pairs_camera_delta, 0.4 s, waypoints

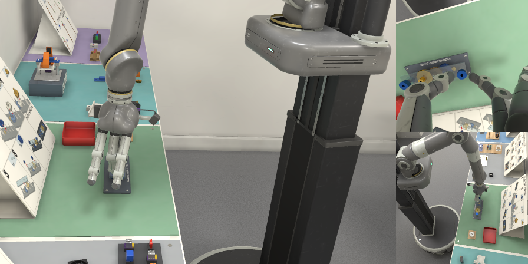R -210 79 1325, -10 90 43, -13 41 -90, 30, tips 0 -28 176, 30 123 159, 0 25 178, -30 122 159. Camera 1502, 10 -90 -43

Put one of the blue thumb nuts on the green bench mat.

position x=+0 y=+4 z=+2 rotation rx=-4.4 ry=+41.5 rz=+19.7 grip=+1 thumb thumb_x=+0 thumb_y=+0 thumb_z=+1 index index_x=+0 index_y=+2 index_z=-2 middle middle_x=+0 middle_y=+0 middle_z=-1 ring ring_x=+0 ring_y=+3 ring_z=-3
